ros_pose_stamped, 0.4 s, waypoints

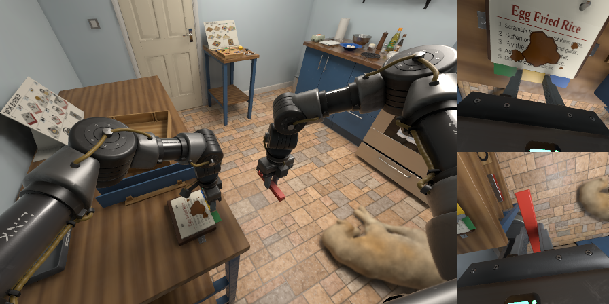R 511 -261 124, 0 0 -100, 22 -98 0, 21. L 535 -43 38, 0 0 -100, 98 22 0, 43. Base. Camera 132 -19 658, 72 -17 -67, -23 -97 0
right_pose: {position: {x: 0.5106, y: -0.2611, z: 0.1236}, orientation: {x: -0.994, y: -0.110, z: 0.000, w: 0.000}}
right_gripper: {position: 0.0211}
left_pose: {position: {x: 0.5354, y: -0.0432, z: 0.0378}, orientation: {x: -0.626, y: -0.780, z: -0.001, w: 0.001}}
left_gripper: {position: 0.0428}
base: {forward: 0.0000, left: 0.0000, turn_left: 0.000}

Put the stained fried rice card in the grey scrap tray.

right_pose: {position: {x: 0.5105, y: -0.2611, z: 0.1238}, orientation: {x: -0.994, y: -0.111, z: -0.001, w: -0.001}}
right_gripper: {position: 0.0001}
left_pose: {position: {x: 0.5356, y: -0.0414, z: 0.0436}, orientation: {x: -0.624, y: -0.781, z: 0.000, w: 0.000}}
left_gripper: {position: 0.0328}
